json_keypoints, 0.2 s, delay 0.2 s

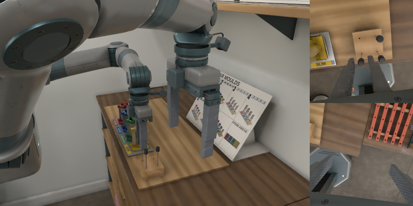R 454 -362 341, 0 0 -100, 0 -100 0, 128. L 465 -34 124, 0 0 -100, -8 -100 0, 30. Base. Camera 187 -776 638, 38 83 -41, 91 -42 -2
{"right": {"points": [454.7, -362.6, 461.3, 454.4, -288.3, 341.5, 454.5, -436.3, 341.2]}, "left": {"points": [465.4, -33.8, 244.1, 463.1, -58.7, 124.2, 467.3, -9.4, 124.1]}, "base": [0.0, 0.0, 0.000]}

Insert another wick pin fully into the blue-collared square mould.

{"right": {"points": [454.5, -362.6, 461.3, 454.4, -288.5, 341.4, 454.4, -436.5, 341.2]}, "left": {"points": [466.2, -34.2, 252.3, 464.6, -48.5, 132.3, 467.3, -20.1, 132.3]}, "base": [0.1, -0.2, 0.000]}
